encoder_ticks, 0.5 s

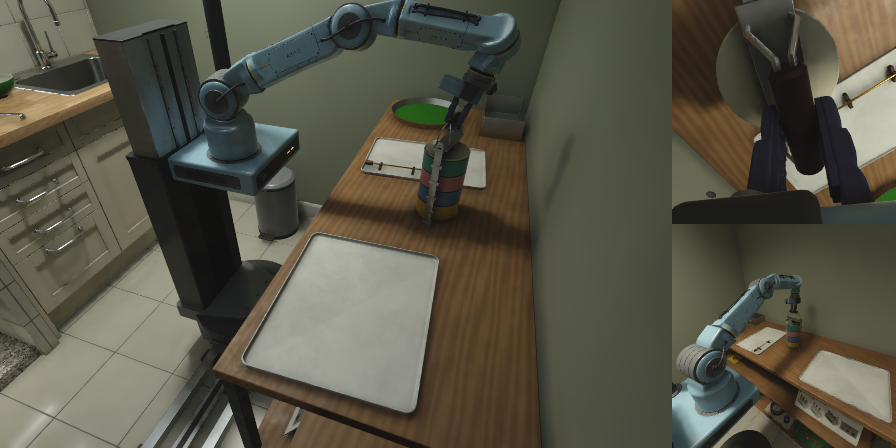R joints -11 58 -18 40 -34 121 62, 697 43 274, -26 -14 -96, -94 26 21, 19. Torso joints 588. Camera 725 -915 659, -27 74 -61, 94 34 0
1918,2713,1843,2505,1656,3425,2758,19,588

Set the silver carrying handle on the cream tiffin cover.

1917,2710,1843,2513,1663,3414,2771,34,588
